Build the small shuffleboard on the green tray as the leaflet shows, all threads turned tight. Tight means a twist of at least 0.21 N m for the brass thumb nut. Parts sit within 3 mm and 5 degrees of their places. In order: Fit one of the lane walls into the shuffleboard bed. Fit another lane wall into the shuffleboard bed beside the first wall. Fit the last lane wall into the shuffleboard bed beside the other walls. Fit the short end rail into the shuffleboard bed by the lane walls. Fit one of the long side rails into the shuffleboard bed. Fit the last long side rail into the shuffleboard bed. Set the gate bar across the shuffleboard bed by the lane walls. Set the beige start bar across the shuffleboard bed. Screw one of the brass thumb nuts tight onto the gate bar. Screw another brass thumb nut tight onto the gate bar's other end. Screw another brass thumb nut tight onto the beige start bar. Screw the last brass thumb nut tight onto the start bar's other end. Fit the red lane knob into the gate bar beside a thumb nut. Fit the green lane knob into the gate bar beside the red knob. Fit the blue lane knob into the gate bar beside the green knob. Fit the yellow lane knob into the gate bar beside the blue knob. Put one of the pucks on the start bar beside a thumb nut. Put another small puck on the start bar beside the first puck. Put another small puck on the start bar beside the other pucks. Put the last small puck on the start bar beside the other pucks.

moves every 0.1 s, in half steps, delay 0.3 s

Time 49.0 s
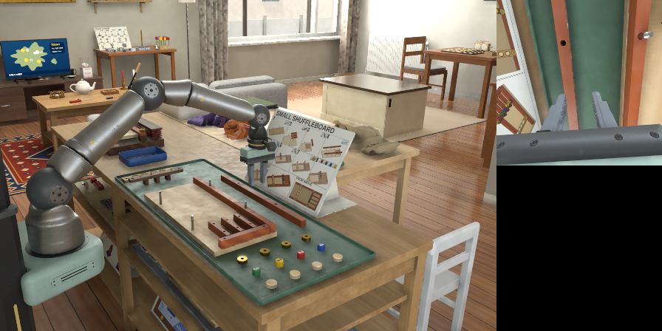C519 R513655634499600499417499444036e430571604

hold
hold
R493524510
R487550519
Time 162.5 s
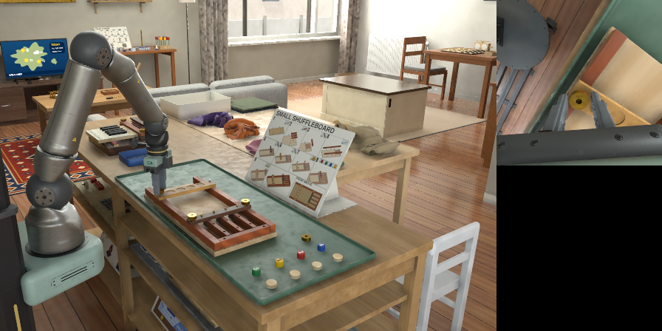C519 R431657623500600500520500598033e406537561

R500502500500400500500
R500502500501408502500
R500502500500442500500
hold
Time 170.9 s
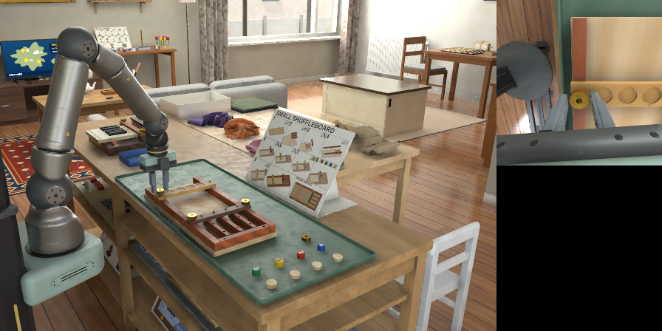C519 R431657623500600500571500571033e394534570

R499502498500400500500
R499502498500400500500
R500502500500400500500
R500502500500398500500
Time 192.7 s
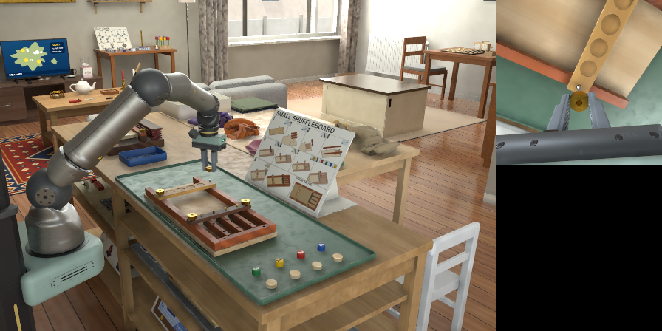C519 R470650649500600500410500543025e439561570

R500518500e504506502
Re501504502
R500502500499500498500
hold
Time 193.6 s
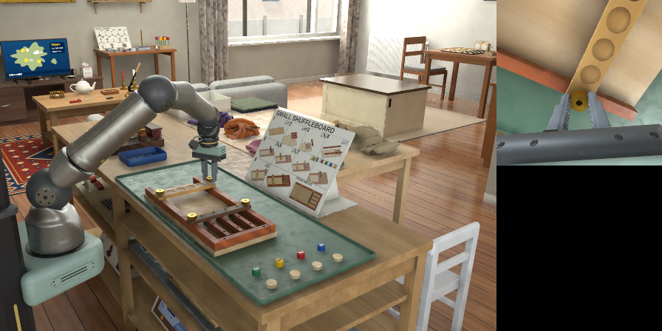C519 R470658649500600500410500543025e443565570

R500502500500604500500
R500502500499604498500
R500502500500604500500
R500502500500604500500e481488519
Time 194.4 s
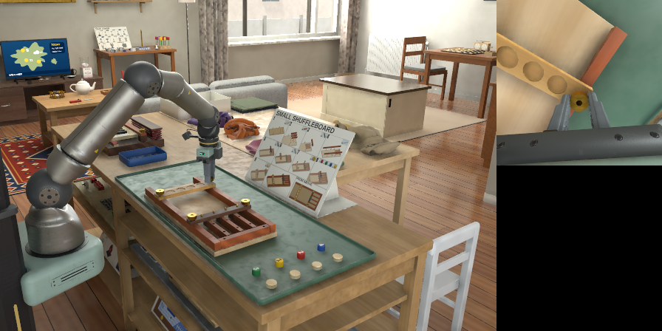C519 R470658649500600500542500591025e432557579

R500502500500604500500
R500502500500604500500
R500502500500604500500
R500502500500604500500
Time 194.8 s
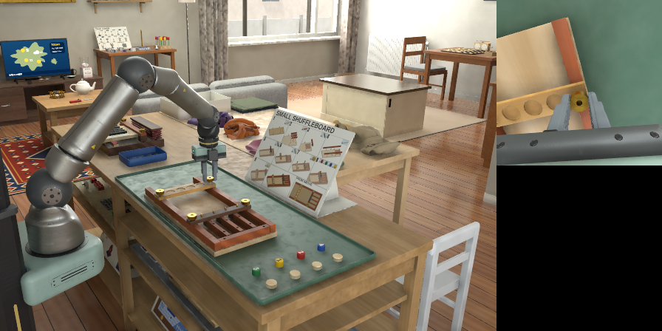C519 R470658649500600500595500532025e427554583

R500502500500604500500
R500502500500604500500
R500502500500604500500
R500502500500604500500
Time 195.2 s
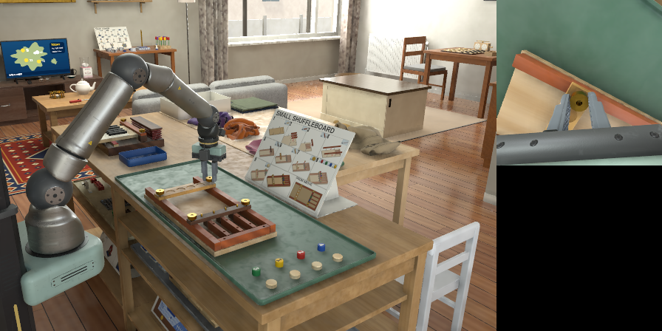C519 R470658649500600500589500454025e421553588

R500502500500604500500
R500502500500604500500e485500516
R500502500500604500500
R500502500500604500500
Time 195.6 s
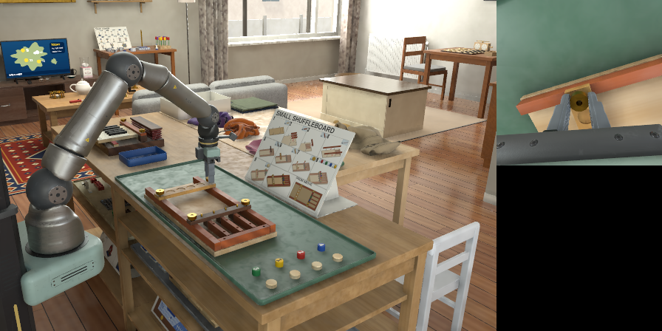C519 R470658649500600500528500404025e416552593

R500502500502604499500
R500500500502604499500
R500500500500604500500
R500500500500602500500
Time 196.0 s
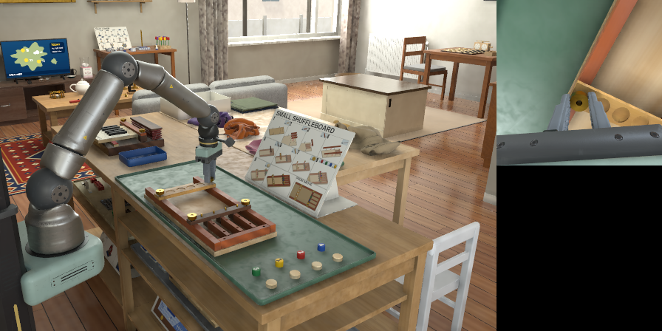C519 R470658649500600500449500414025e412553598

R500500500500602500500
R500500500500604500500
R500500500499604498500
R500500500499596498500
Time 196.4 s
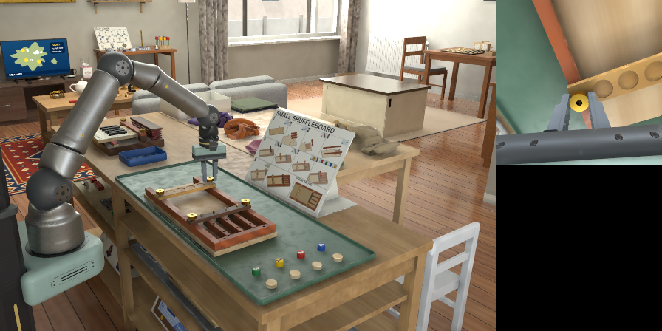C519 R470658649500600500403500477025e407553602

R500500500500558500500
R500500500499520498500
hold
hold
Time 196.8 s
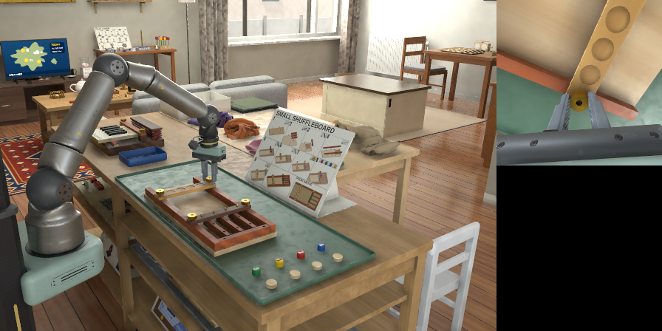C519 R470658649500600500415500552025e403555608

R500500500500500500510
R500500500500500500508
hold
hold
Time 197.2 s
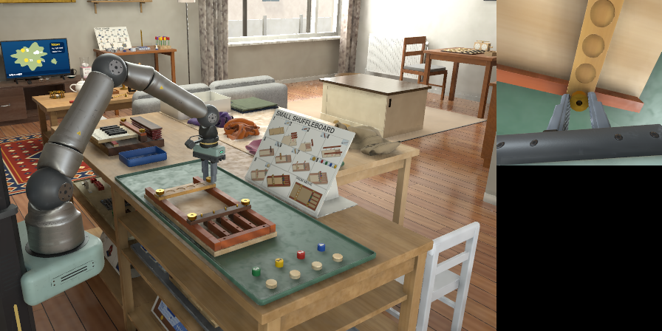C519 R470658649500600500420500560025e402556608

R500500500500492500500
R500500500500456500500
R500500500500418500500
R502498499500402500500
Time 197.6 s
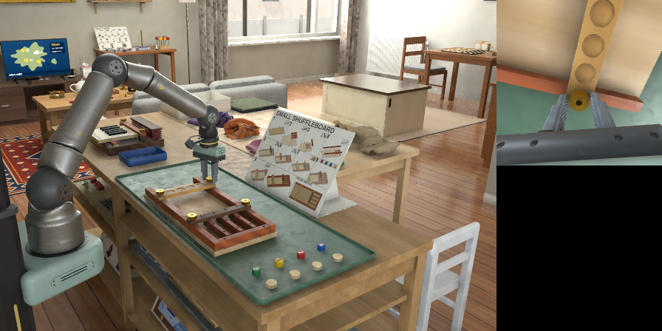C519 R470658649500600500420500560033e402556608

R500496500500400500500
R500498500500400500500
R500498500500400500500
R500498500500398500500e524494472
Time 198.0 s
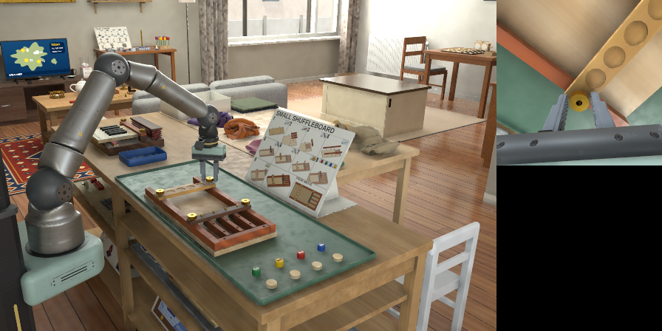C519 R470658649500600500401500511033e405554605

R500498500500398500500
R502498499500400500500
R500498500498400501500
R500498500498400501500
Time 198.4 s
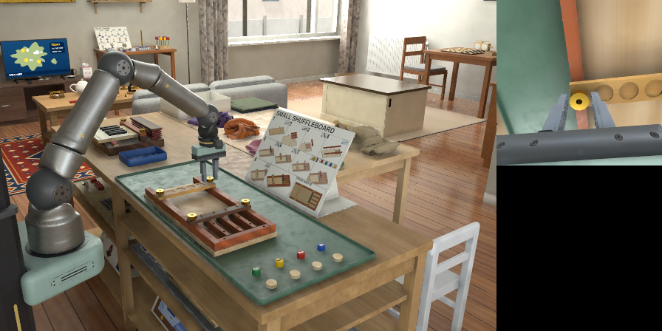C519 R470657649501600500422500437033e410553600

R500498500500398500500
R500498500500398500500
R500498500500400500500
R500500500500400500500
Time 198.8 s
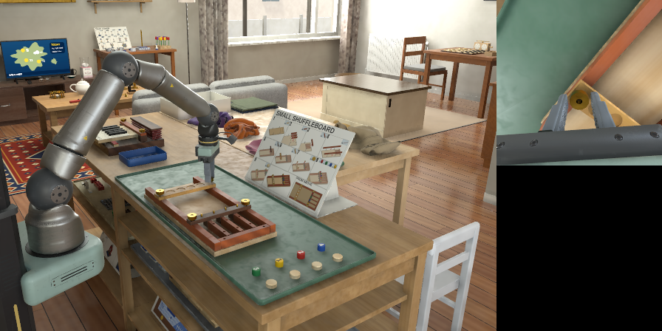C519 R470657649500600500489500401033e414552595

R500500500498400501500
R498500501498400501500
R500500500500398500500
R500500500500400500500
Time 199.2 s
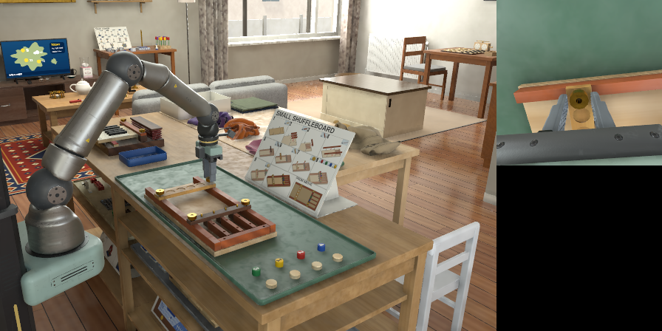C519 R470657649501600500563500422033e418552590

R500502500500400500500
R500500500500398500500
R500500500500398500500e527510475
R500500500500400500500
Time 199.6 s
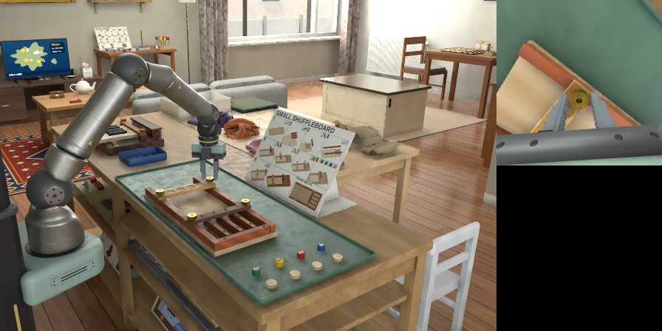C519 R470657649501600500599499489033e423553586

R500500500498400501500
R498500501498400501500
R500502500500400500500
R500504497500400500500
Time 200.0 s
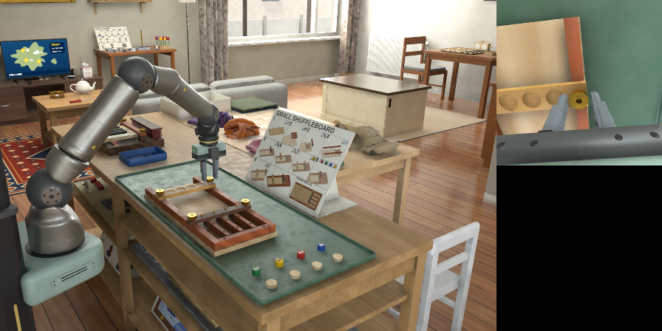C519 R470657649500600500578500563033e428555581

R500502500500400500500
R500502500500398500500
R500502500500398500500
R500502500500400500500
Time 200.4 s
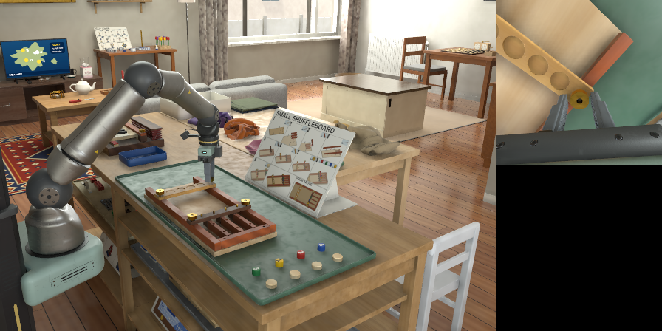C519 R470657649500600499511500599033e433557577

R500502500500406500500e529524479
R500502500500442500500
hold
hold
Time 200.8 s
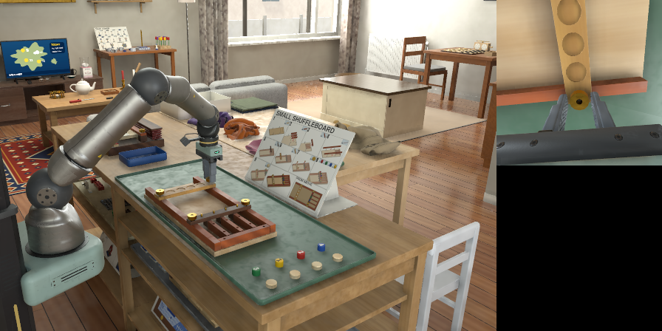C519 R470657649501600500438501578033e439561573

hold
R500500500500500500467
hold
hold
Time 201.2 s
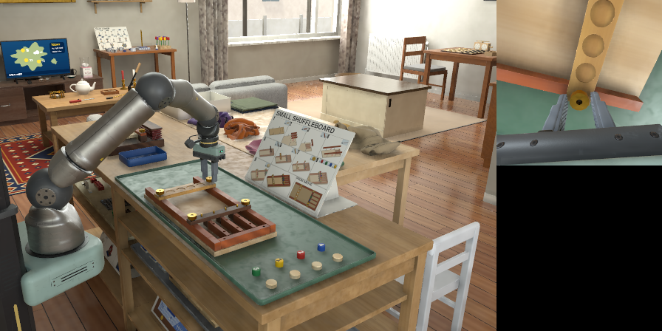C519 R470657649501600500420501560033e441563571

hold
hold
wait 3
R500500500500508500500
R500500500500546500500
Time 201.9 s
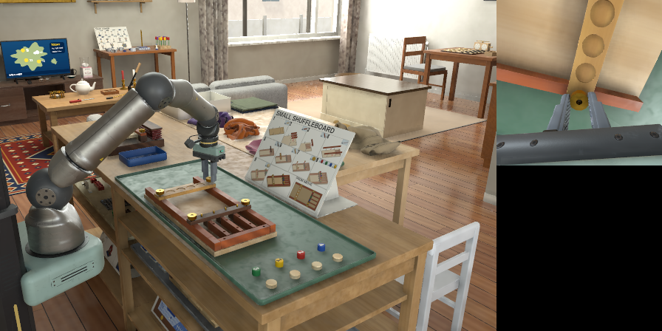C519 R470657649501600500420501559025e441563571

R500500500501584502500
R500500500501600502500
R500500500500604500500
R500500500500604500500
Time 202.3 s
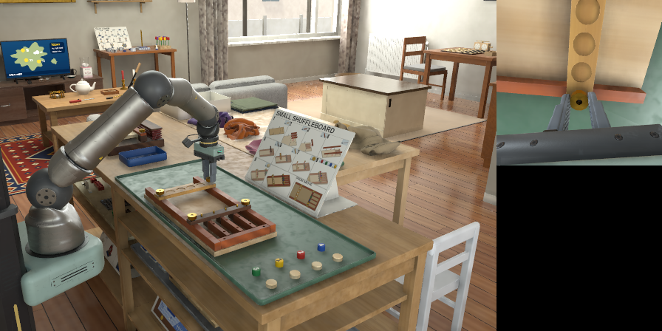C519 R470657649501600500437500578025e440562572

R500500500500602500500
R500500500500604500500
R500500500500604500500
R500500500500604500500
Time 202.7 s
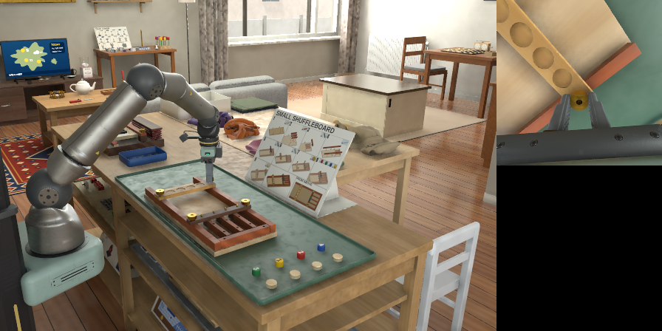C519 R470658649500600500511500599025e434558577

R500500500500604500500
R500500500500604500500
R500500500500604500500
R500500500500604500500
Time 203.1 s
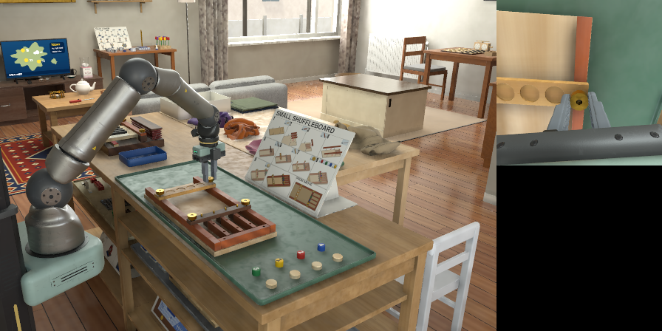C519 R470658649500600500580500560025e429555581

R500500500500604500500
R500500500500604500500
R500500500500604500500
R500500500499604498500e483496517
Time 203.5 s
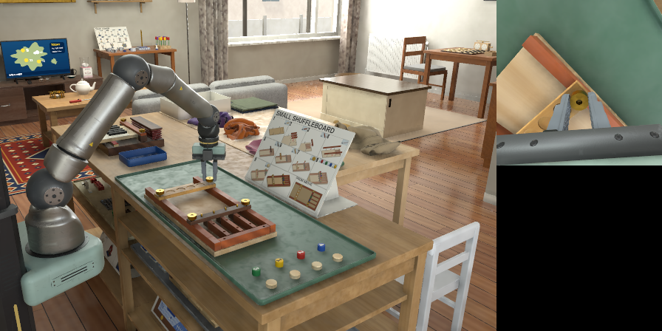C519 R470658649500600500599500484025e423554586

R500500500499604498500
R500500500500604500500
R500500500500604500500
R500502500499604498500
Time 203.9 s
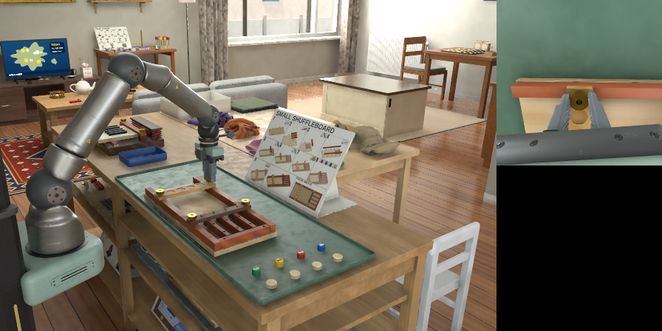C519 R470658649500600500556500417025e419553591

R500502500499604498500
R500502500500604500500
R500502500500604500500
R500502500500604500500
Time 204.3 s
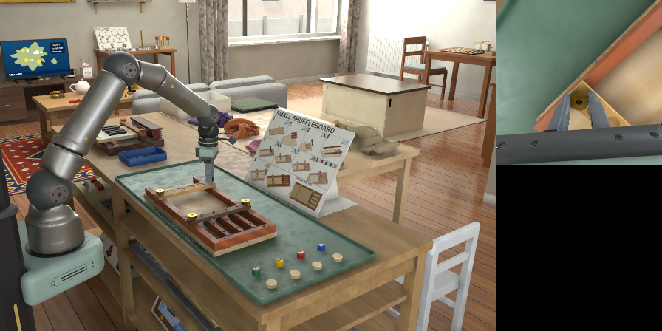C519 R470658649500600500479500402025e414552595

R500502500500604500500
R500502500499604498500
R500502500499604498500
R500502500500604500500
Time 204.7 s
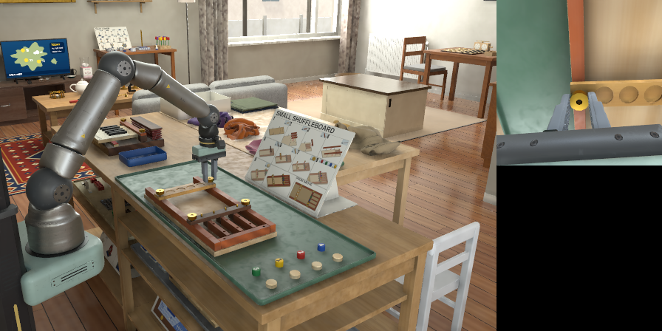C519 R470658649500600500415500448025e410553600

R500502500500604500500
R500502500499604498500
R500502500499596498500
R500502500500558500500
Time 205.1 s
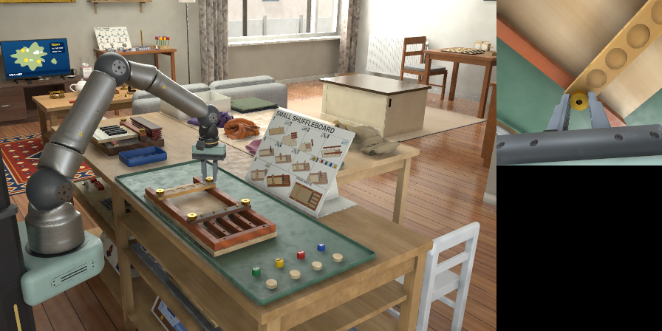C519 R470658649500600500403500526025e405554605

R500500500500520500500
hold
hold
R500500500500498500510
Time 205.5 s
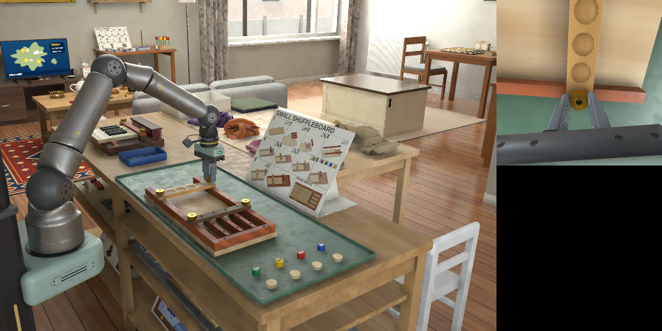C519 R470658649500600500432500573025e401556610

R500500500500500500508
hold
hold
R500500500500492500500
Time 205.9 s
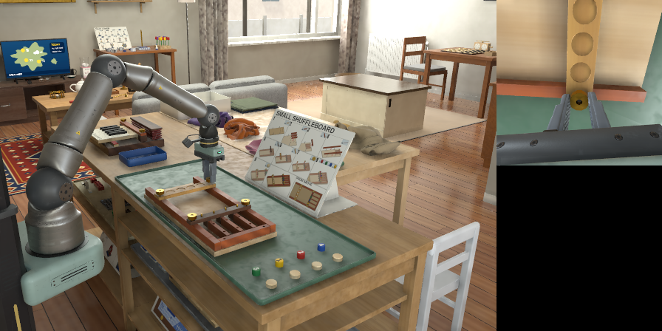C519 R470658649500600500432500574035e401556610

R500500500500456500500e513492483
R500500500500418500500
R502498499500402500500
R500498500500398500500
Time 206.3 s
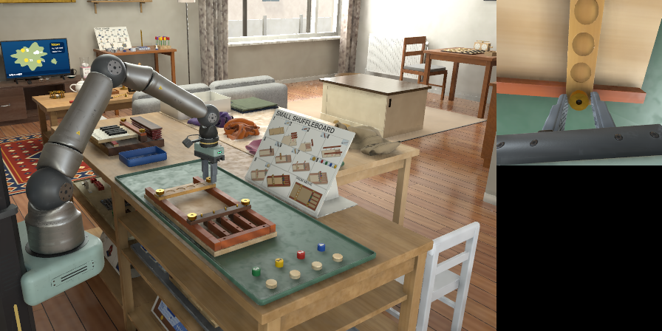C519 R470658649500600500427500569033e401556610

R500496500500398500500
R500498500500400500500
R500498500500400500500
R500498500500400500500
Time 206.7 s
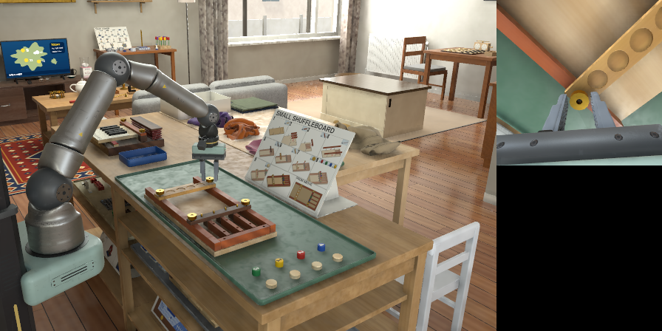C519 R470657649500600500400500500033e405554604

R500498500500400500500
R500498500500400500500
R500498500498398501500
R500500500498398501500
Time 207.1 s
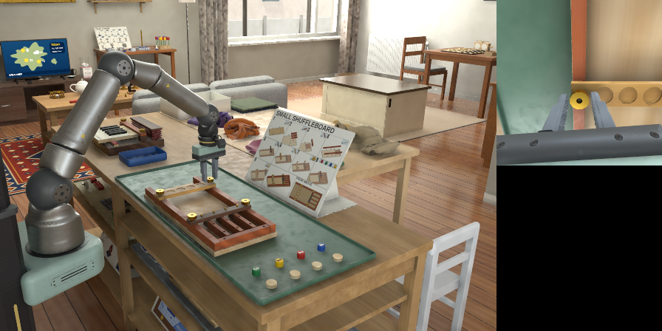C519 R470657649501600500429500430033e409553600

R500500500500400500500
R500500500500400500500
R500500500500398500500
R500500500498400501500
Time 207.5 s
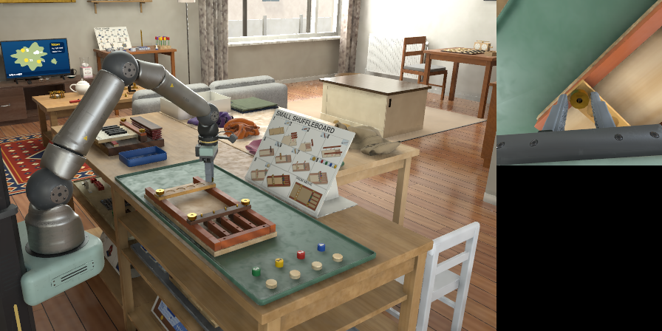C519 R470657649501600500500500400033e414552595

R500500500498400501500
R500500500500398500500
R499500498500398500500e525504474
R500500500500400500500
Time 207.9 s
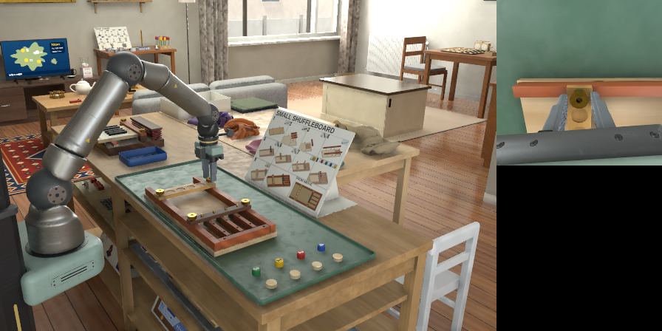C519 R470657649501600500570499429033e418552591

R502502499498400501500
R500500500498400501500
R500500500500400500500
R500500500500398500500
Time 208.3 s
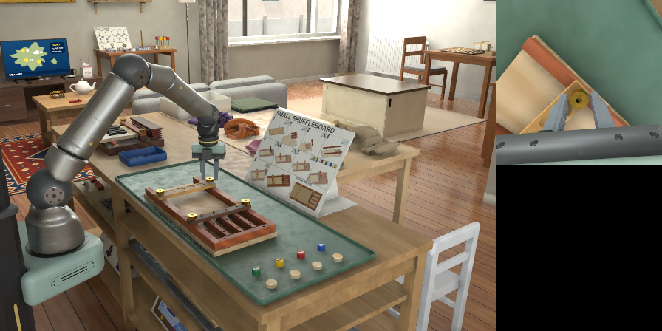C519 R470657649501600500600499500033e423553586

R498500501500398500500
R500502500500400500500
R500502500500400500500
R500504500500400500500
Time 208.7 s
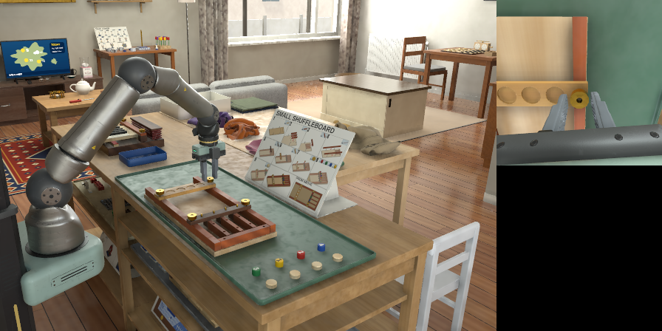C519 R470657649500600500571500571033e428555582

R500502500500398500500
R500502500498398501500
R500502500498400501500
R500502500500408500500e528520477
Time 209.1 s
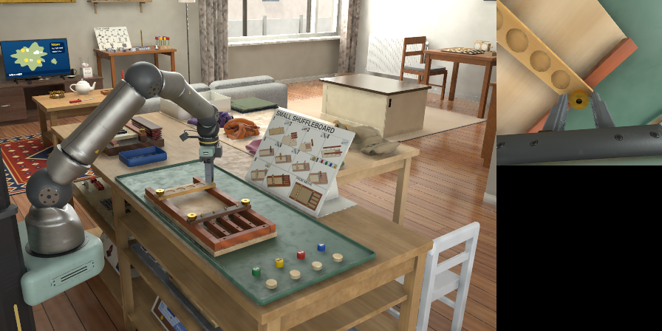C519 R470657649501600500500500600033e433557577

R500502500500442500500
hold
hold
hold
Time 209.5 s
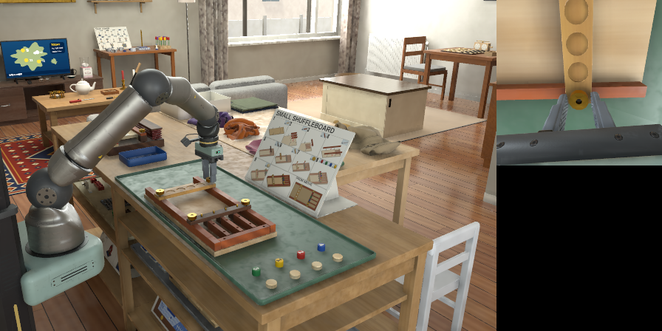C519 R470658649501600500435501576033e439561573

hold
hold
R500500500500500500467
hold
hold
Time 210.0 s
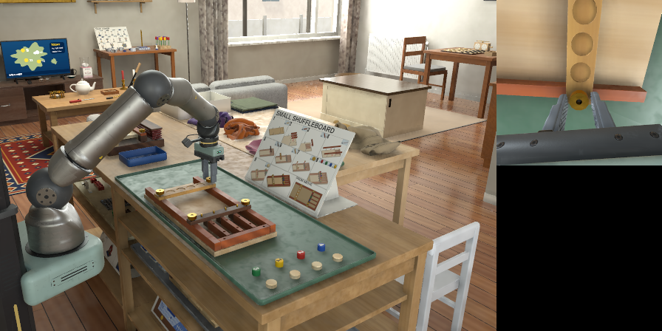C519 R470658649500600499432501574033e440562573

hold
R500500500500524500500
R500500500500566500500
R500500500502596499500
R500500500502604499500
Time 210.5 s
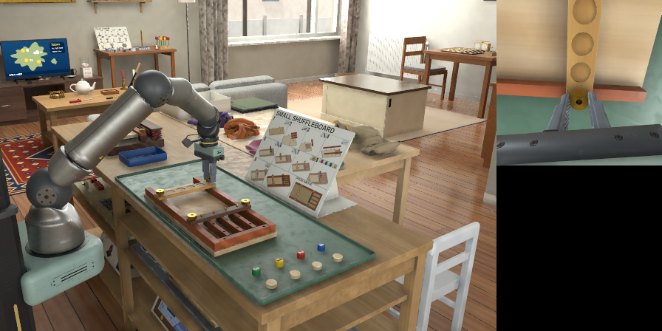C519 R470658649500600499432501574025e440562573

R500500500500604500500
R500500500500604500500
R500500500500604500500
R500500500500604500500
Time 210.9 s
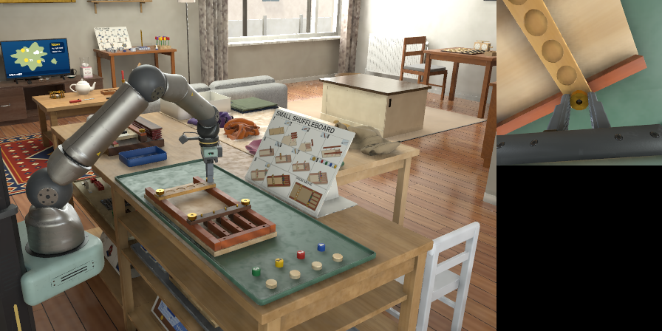C519 R470658649500600500490500600025e435559576

R500500500502602499500
R500500500500604500500
R500500500500604500500
R500500500500604500500
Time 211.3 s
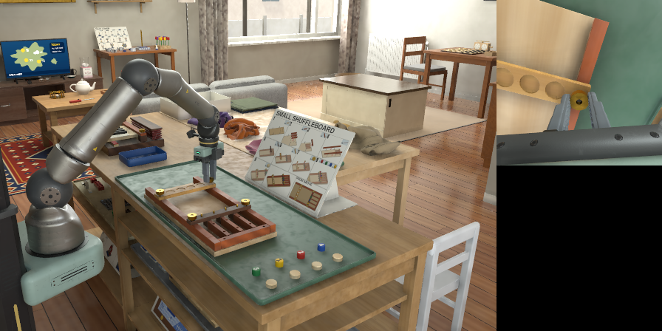C519 R470658649500600500565500576025e430556581

R500500500500604500500
R500500500500604500500
R500500500500604500500
R500500500500604500500
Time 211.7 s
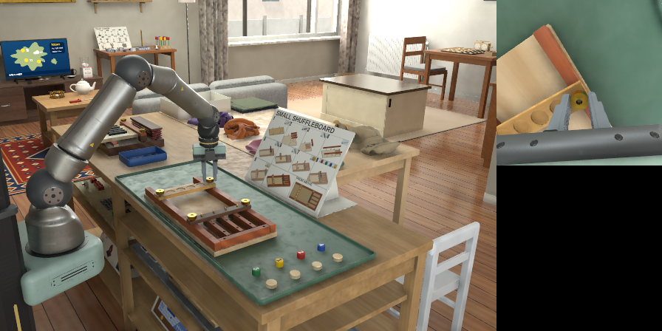C519 R470658649500600500600500505025e424554586

R500500500500604500500e482498516
R500500500500604500500
R500500500500602500500
R500500500500604500500
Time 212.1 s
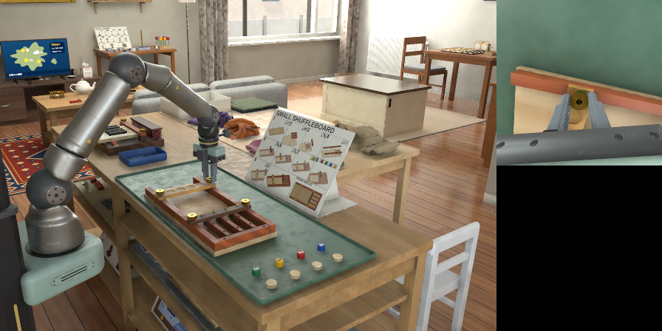C519 R470658649500600500573500431025e419552591

R500500500500604500500
R500500500500604500500
R500500500500604500500
R500500500500604500500
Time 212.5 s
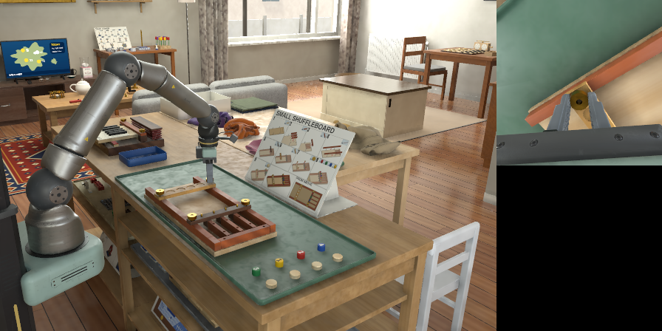C519 R470658649500600500501500400025e415552595

R500500500500604500500
R500500500500604500500
R500500500500604500500
R500500500500604500500
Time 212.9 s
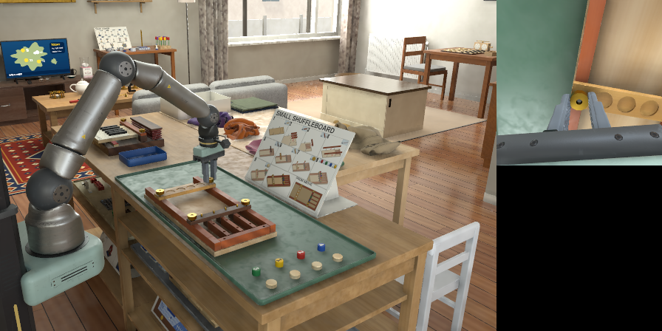C519 R470658649500600500428500430025e410553600

R500500500500604500500
R500500500500604500500
R500500500500604500500e483508520
R500500500500604500500
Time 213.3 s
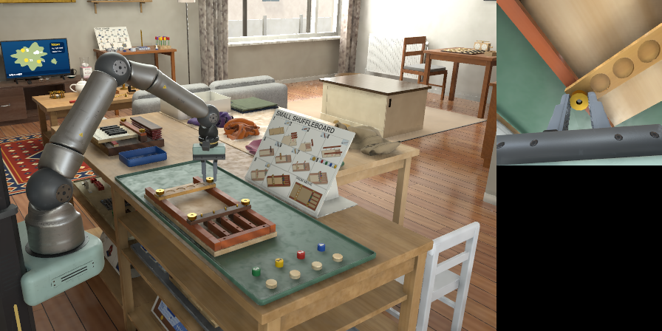C519 R470658649500600500400500504025e405554605

R500500500500580500500e474516532
R500500500500536500500
hold
hold
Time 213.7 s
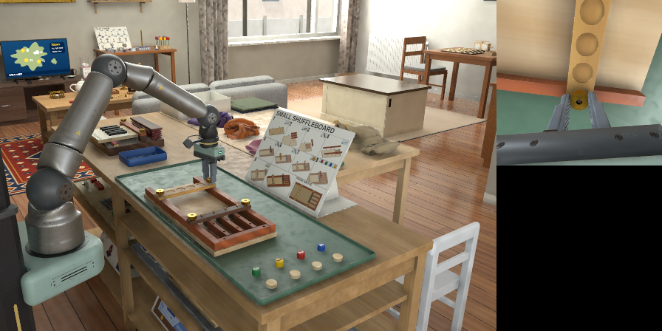C519 R470658649500600500434500575025e401556610

R500500500500500500510
R500500500500500500508
hold
hold
